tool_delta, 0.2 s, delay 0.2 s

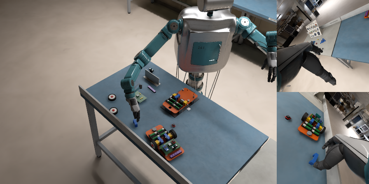R -21 1309 1140, 1 100 0, 31 -1 -95, 38, tips 15 10 124, 15 83 125, 6 44 74. L 772 1062 1261, 0 100 0, -4 0 100, 96, tips 15 12 123, 21 -106 124, 4 -106 125. Base. Camera 1389, 0 69 72, 100 0 0

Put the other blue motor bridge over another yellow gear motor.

R484502516500499497501t500500500i500500500m500500500 L500500500 B500500500
